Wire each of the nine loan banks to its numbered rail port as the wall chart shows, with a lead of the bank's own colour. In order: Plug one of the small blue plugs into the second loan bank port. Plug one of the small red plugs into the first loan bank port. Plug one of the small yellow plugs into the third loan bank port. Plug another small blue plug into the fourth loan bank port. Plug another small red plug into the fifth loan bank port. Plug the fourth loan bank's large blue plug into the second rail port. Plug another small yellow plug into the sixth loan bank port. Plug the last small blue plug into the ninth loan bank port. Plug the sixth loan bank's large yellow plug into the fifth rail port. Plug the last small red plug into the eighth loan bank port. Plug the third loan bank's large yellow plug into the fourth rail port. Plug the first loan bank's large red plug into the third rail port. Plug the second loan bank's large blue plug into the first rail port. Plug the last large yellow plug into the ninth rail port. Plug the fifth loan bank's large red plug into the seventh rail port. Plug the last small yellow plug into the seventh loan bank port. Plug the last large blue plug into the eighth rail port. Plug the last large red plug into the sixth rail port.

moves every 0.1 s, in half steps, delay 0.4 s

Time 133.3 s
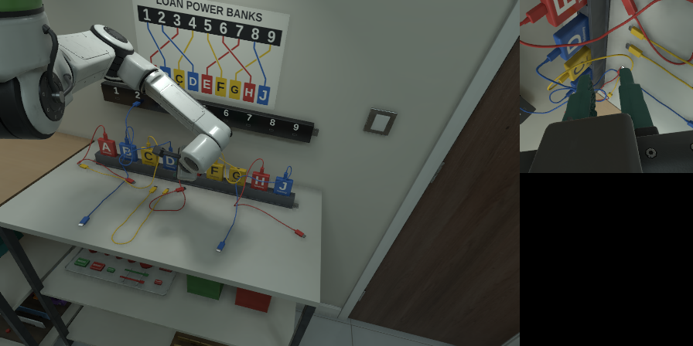C536 R449638433459570559513568428027e410552428

R420510515513438466500e397514440
R419510516514438469500
R419508518514438469500
R417510518516438469500
R416510520515438471500
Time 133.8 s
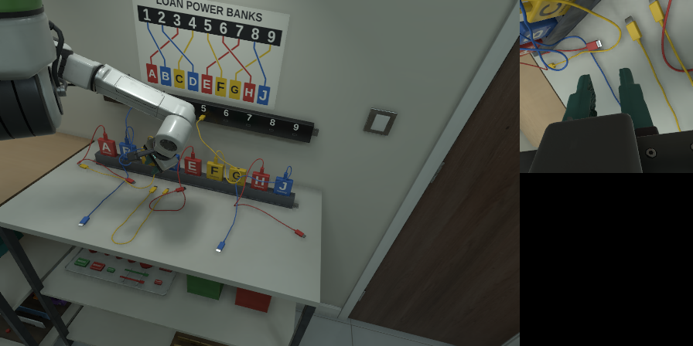C536 R428641436457580541569559458027e378557418

R416510520517438472500
R414510521517440472500
R412510520519440474500
R412510527518440476500
R412512533518440476500
